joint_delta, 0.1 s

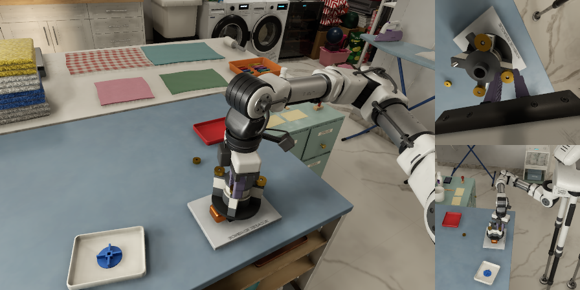R joints 29 94 -78 127 -79 98 -154, 548 215 143, 0 -1 -100, -96 28 0, 23. Torso joints 678. Base. Camera 189 476 582, 70 -40 -60, -45 -89 7

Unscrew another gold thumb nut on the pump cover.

R503496502502501499481515 B500500500
